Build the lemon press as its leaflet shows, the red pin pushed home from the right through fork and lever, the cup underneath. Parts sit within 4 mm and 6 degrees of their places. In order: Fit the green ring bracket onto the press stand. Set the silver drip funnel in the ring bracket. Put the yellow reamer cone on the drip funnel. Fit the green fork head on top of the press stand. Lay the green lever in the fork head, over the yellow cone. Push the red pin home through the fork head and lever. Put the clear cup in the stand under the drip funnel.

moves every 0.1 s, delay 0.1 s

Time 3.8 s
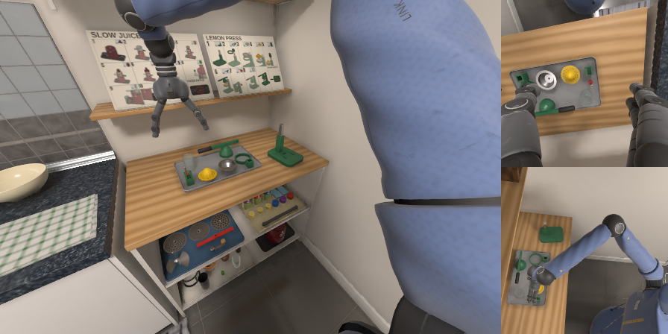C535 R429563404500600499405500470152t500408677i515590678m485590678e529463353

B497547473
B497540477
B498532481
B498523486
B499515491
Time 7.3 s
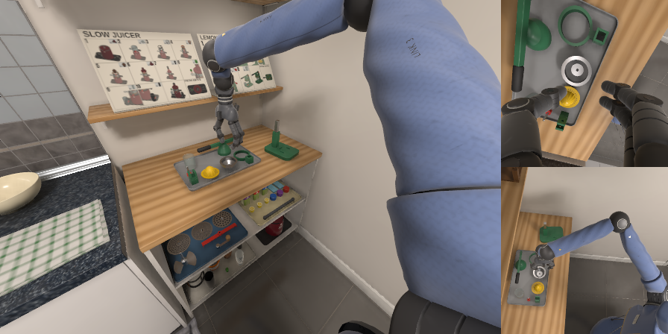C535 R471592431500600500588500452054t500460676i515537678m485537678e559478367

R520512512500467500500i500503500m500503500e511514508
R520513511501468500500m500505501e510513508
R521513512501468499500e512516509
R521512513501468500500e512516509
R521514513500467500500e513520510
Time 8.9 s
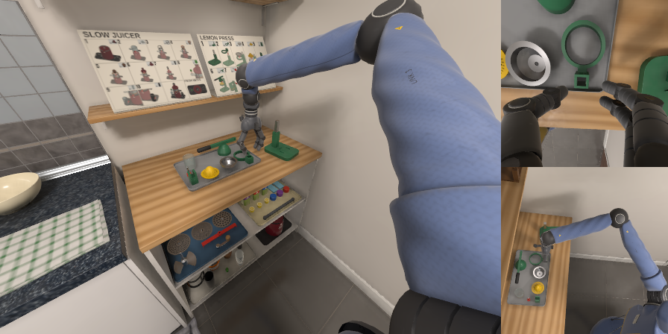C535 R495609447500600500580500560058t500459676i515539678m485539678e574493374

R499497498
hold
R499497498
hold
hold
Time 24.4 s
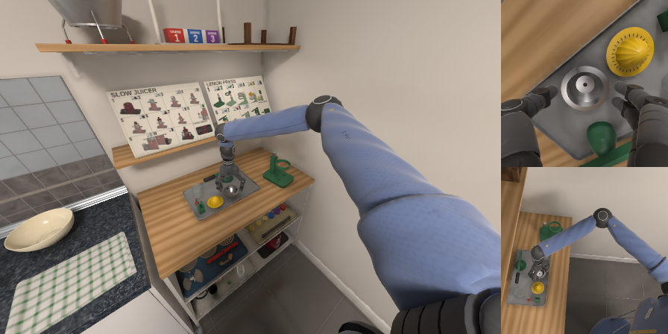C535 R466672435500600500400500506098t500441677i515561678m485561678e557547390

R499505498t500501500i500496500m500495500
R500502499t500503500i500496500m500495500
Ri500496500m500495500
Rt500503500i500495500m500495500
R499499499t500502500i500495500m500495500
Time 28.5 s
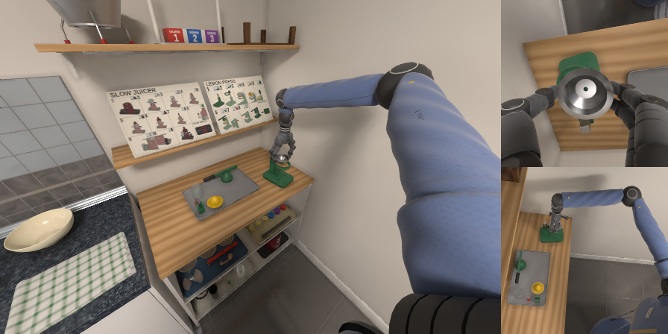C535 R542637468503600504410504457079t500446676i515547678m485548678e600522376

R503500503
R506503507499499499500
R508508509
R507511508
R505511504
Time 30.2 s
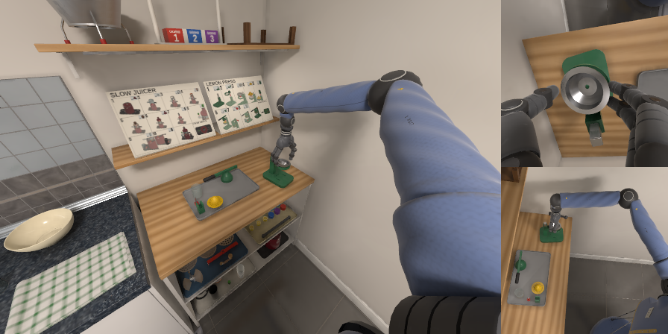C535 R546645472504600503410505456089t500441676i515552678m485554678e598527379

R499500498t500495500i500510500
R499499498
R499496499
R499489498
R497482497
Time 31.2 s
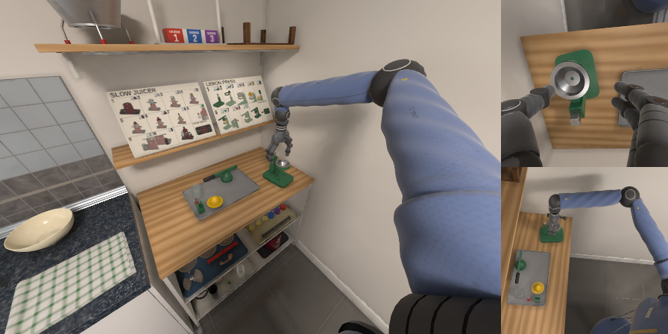C535 R532636466503600503415504447103t500436676i515562678m485562678e594520378

R444514470499484500500e477505509
R444515470499483500500e475506509
R444514471499482501500e472507510
R445515470498482501500e471507509
R445515470498481501500e469507509
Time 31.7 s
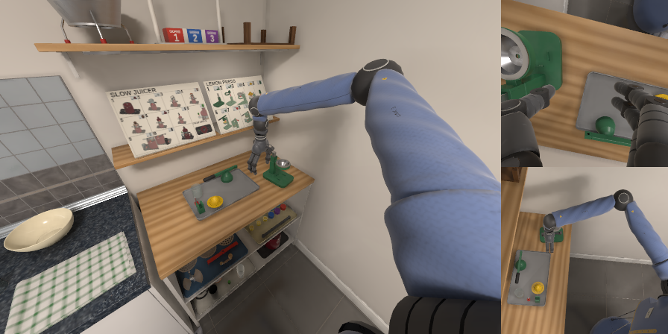C535 R504644450503600502436503423103t500436676i515562678m485562678e581520382

R444516470499481501500e466507509
R444515471499482501500e465507508
R444515471499482501500e462509508
R445515471499482501500e461509507
R445515470499482501500
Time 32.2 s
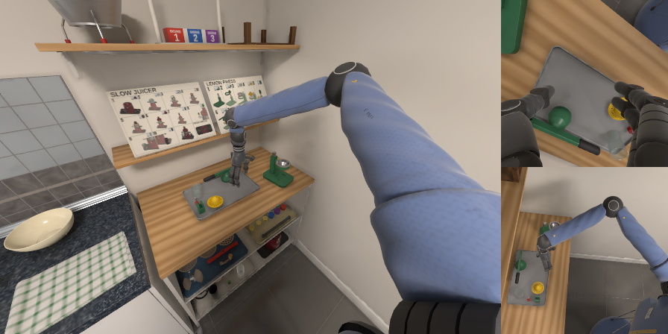C535 R475653435502600501465501406103t500436676i515562678m485562678e562523386

R447514471499483501500
R451513473500486501500
R456512476500488501500e464509502
R463509480500490501500e468507501
R469507484500493501500e474506500
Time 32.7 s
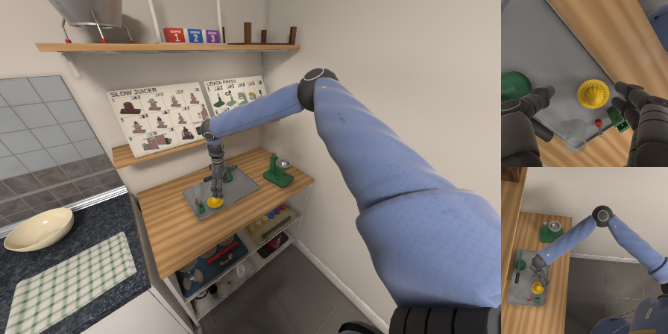C535 R451660423501600500490500401103t500436676i515562678m485562678e543526387

R477506487500496501500e481507500
R484504491e486509501
R491501495500499500500
hold
hold
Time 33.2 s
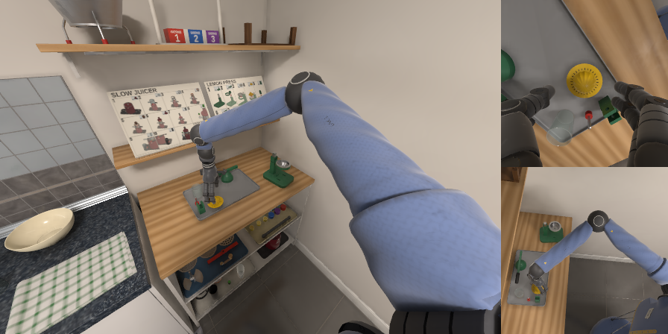C535 R444663419501600500494500400103t500436676i515562678m485562678e537528387

hold
R499508498t500508500i500496500m500496500
R499519498500500501500t500516500i500488500m500488500
R500526498t500514500i500488500m500488500
R500524499t500507500i500488500m500488500
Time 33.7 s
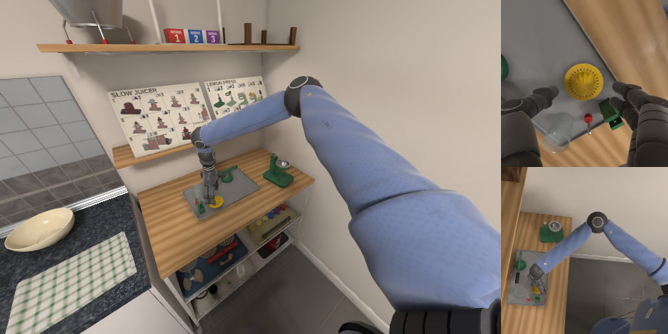C535 R444670419500600499494499400082t500449676i515553678m485553678e537533388

R500519499t500502500i500488500m500488500
R499512499t500509500i500488500m500488500
R500506498t500511500i500488500m500488500
Rt500512500i500488500m500488500
R500500499t500512500i500488500m500488500
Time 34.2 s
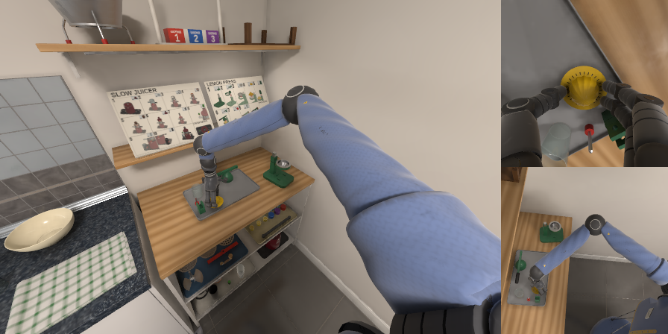C535 R444676419500600500494500400054t500460676i515537678m485536678e536537389

Rt500511500i500495500m500495500
Rt500498500i500495500m500499500
Rt500506498i500495498m500494498
R499501498t500514496i500489497m500488497
Rt500522494i500485496m500484496
R500499499
R501492499
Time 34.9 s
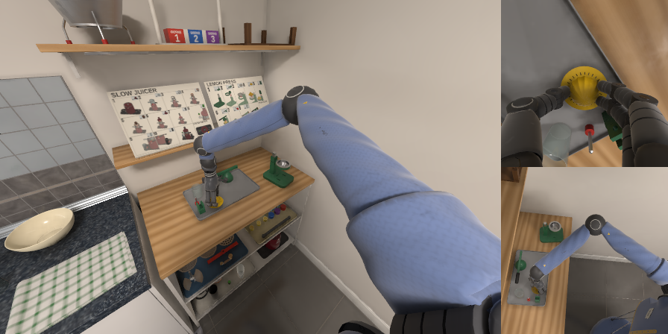C535 R444676419500600500494500400045t500464676i515532678m485532678e536538389

R505483501i500485496e505490499
R516474506501501500500m500484496e515482498
R529470512500503500500
R542470519500504500500
R551472524500505501500
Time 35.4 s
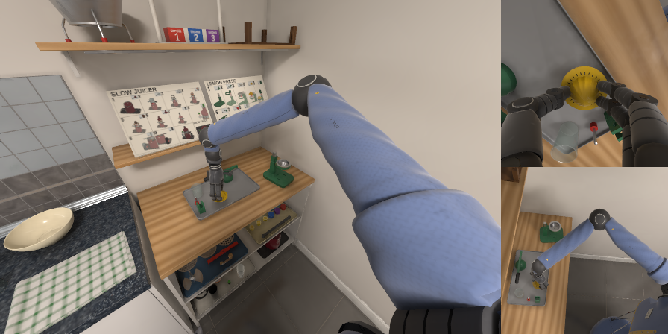C535 R455664424499600500491500400045t500465676i515532678m485532678e548528388

R557475527500506501500e547486496
R558476527500507500500
R557474527500507500500
R558475526500507500500
R558475527501507500500e539491491
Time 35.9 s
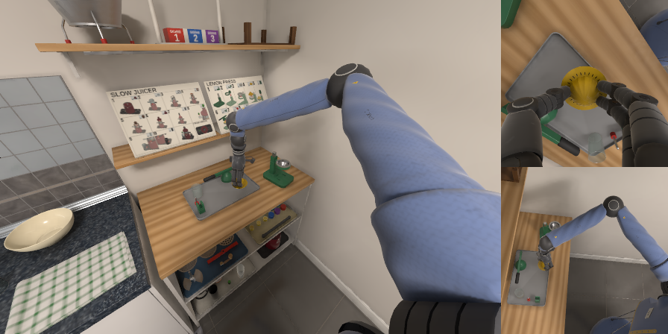C535 R485652439498600501479500402045t500465676i515532678m485532678e573522384

R558476526501507500500e534492491
R557475527500507500500e532492490
R558475526500506500500e531497491
R557475526501506500500e533507492
R556476526501506500500
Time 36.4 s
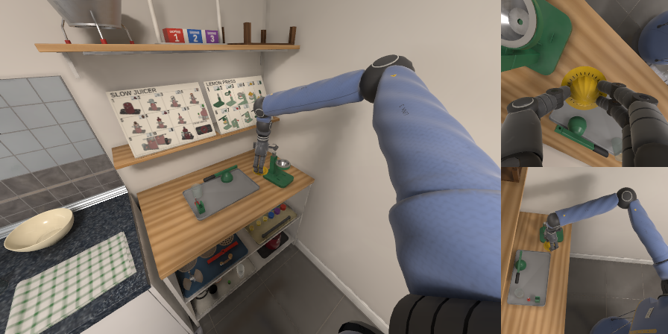C535 R515640454497600502468500405044t500465676i515532678m485532678e593519378

R554479524500506500500
R547480522500505500500
R539487518500504499500
R532494515501503499500
R521503509
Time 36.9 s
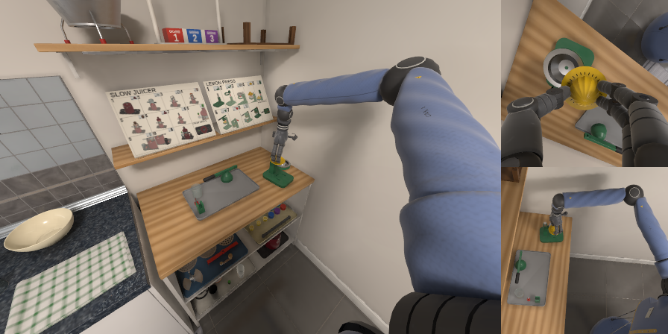C535 R539633465496600502460500408044t500465676i515532678m485532678e602519375

R512508504
R504506501
hold
hold
hold
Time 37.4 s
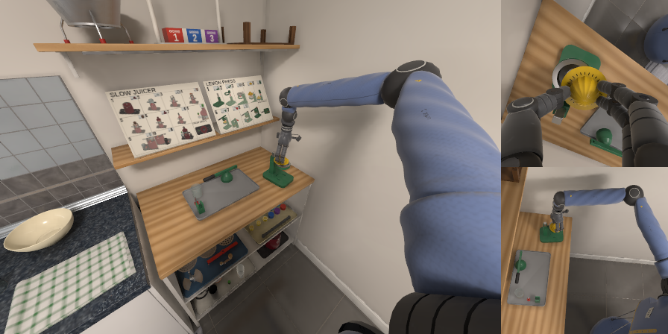C535 R542636467497600502459501409044t500465676i515532678m485532678e603521375

hold
hold
R504501504500501500500
R508504509499501499500
R509508512e484508509
R507510511499500499500e483508509
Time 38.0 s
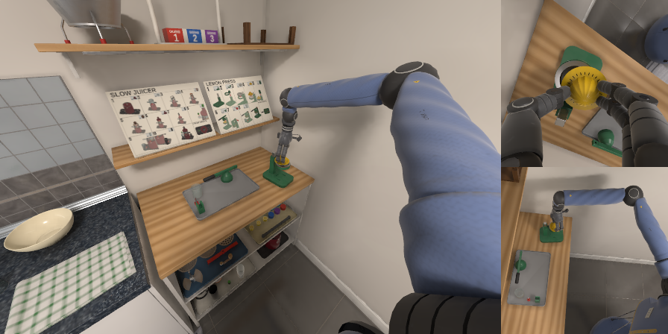C535 R544638470497600501459500409044t500465676i515532678m485532678e600522377

R505509506
R502508501
R500507498
R500506498
R500503499
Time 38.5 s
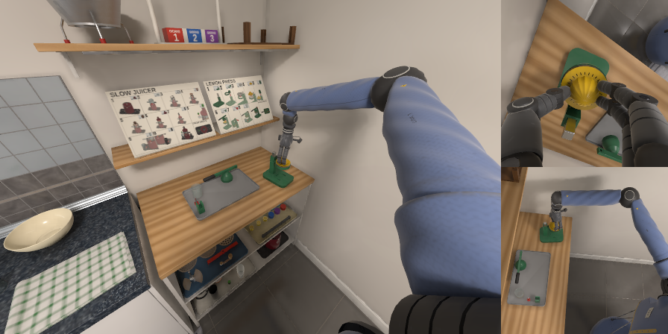C535 R546643472498600500459499409044t500465676i515532678m485532678e598525378

R499500499
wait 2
Rt500515496i500489497m500488497
R500500498t500505499i500496499m500496499
Rt500499500i500501500m500501500
Rt500498500i500502500m500502500
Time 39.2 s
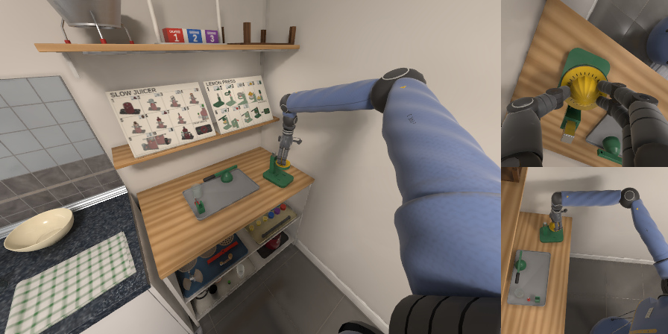C535 R546644473498600501459500409047t500463676i515533678m485533678e599525378

R499499499t500497500i500503500m500503500
R499497499t500496500i500504500m500504500
R499490498t500494500i500507500m500508500
R497481497m500506500
R488473492500501500500t500498500
R476472485500502500500i500501500m500501500
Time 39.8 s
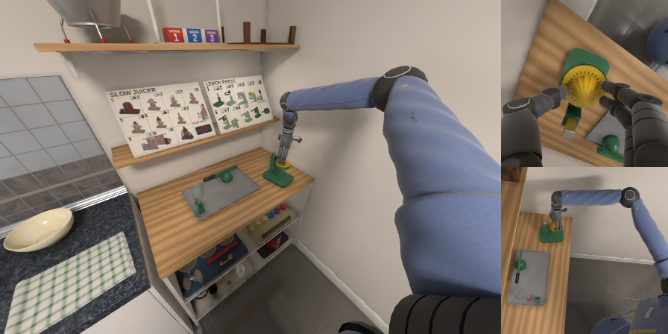C535 R545639472498600501458500409060t500457676i515540678m485540678e599522377

R461482477500504499500e489492502
R449496470499505499500e485498505
R442507467499506500500e482504508
R442512467499507500500e480508509
R443513467500507500500e478510510
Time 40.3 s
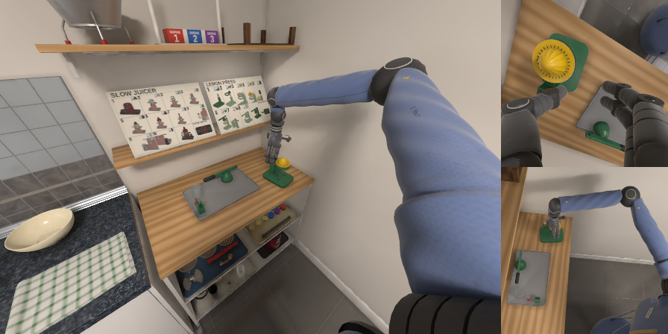C535 R523636459499600501451500413060t500457676i515540678m485540678e593520379

R443512466500507500500e477511510
R443511466499507500500e474510510
R442512466499508500500e470512511
R441512466499508500500e468513511
R442512466500508501500e467512510
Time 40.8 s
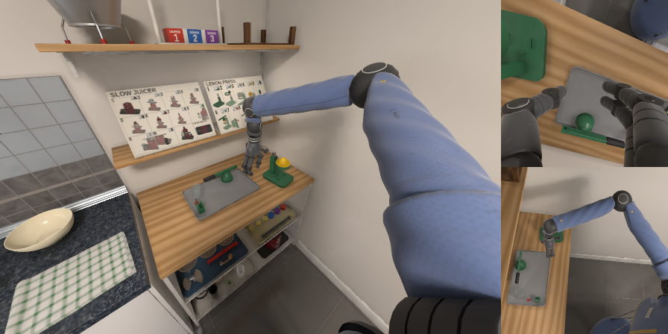C535 R493643442500600501439500421060t500457676i515540678m485540678e578524384

R443513466500507500500
R443512466500507500500
R442513466499508500500
R442512467500508501500e456515507
R443513467500507501500e455513505
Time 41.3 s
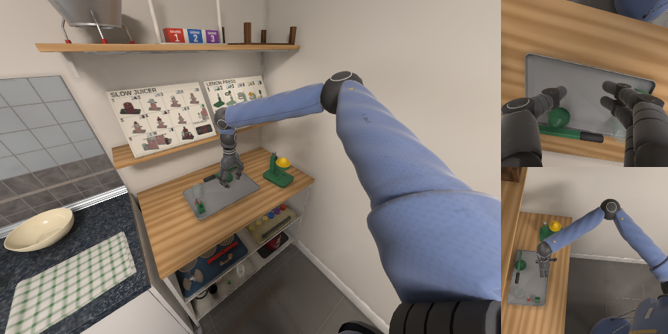C535 R464651425500600500429500430060t500457676i515540678m485540678e558530388

R443511467500506500500e454513503
R448511469500506500500e456516502
R453510472500505500500e459512500
R460508477500504501500e462500497
R467507480500503501500e465494495
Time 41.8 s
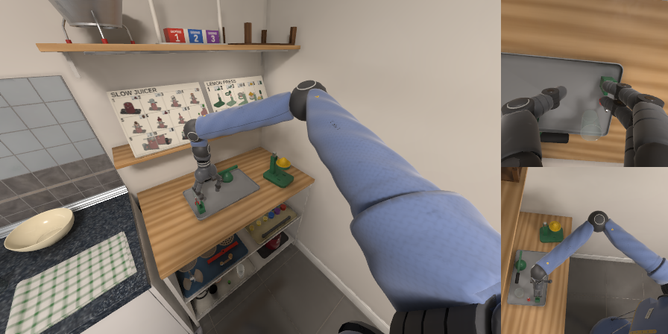C535 R437657409500600500422500438060t500457676i515540678m485540678e535534388

R475504485
R483502489500501500500
R491500494
hold
hold
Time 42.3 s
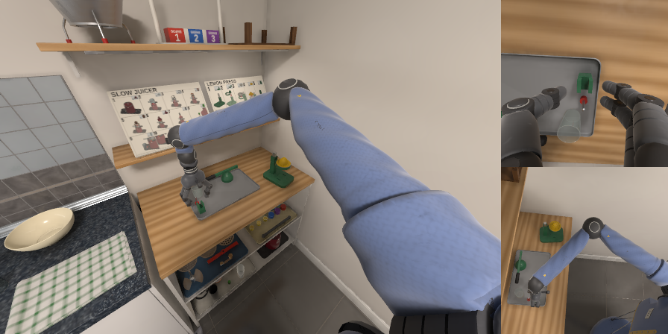C535 R428659404500600500420500440060t500457676i515540678m485540678e528533387

R500509498t500504500i500496500m500496500
R500520498i500495500m500495500
R500526498500499500500t500505500
R500524499t500505500i500495500m500495500
R500519498i500495500m500495500
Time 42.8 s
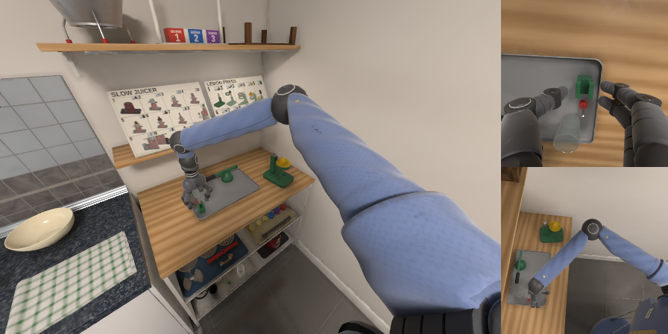C535 R428667404500600500420500440052t500462676i515536678m485536678e527539388

R500513498t500504500m500495500
R499506498t500504500i500496500m500495500
Rt500504500i500496500m500495500
Rt500504500i500496500m500496500
R500499499t500504500i500496500m500496500
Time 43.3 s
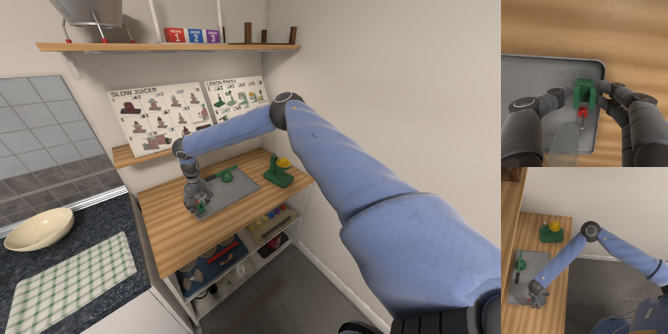C535 R428673403500600500420500439039t500468676i515530678m485529678e526542388

Rt500504500i500496500m500496500
Rt500504500i500496500m500496500
Rt500504500i500496500m500495500
Rt500499500i500499500m500501500
Rt500508497i500494498m500494498
Rt500518494i500488496m500487496
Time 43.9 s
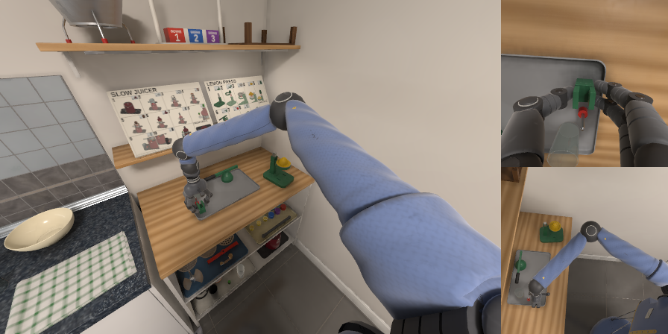C535 R428673403500600500420500439029t500473676i515525678m485524678e526542388

Rt500524491i500483494m500482494
hold
Rt500523491i500482494m500482494
hold
R500493500
R502485501e504492500
R509477507e511485500
R519471514500499500500e518481500
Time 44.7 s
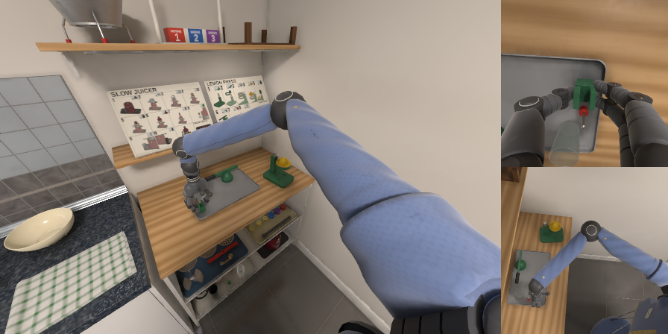C535 R429670404500600500420500439027t500475676i515524677m485524678e529539388

R532471524e529482501
R541471533500498500500e536483501
R547473538500498500500e538484500
R548475539500498500500e536486499
R549475539500497500500e534486498
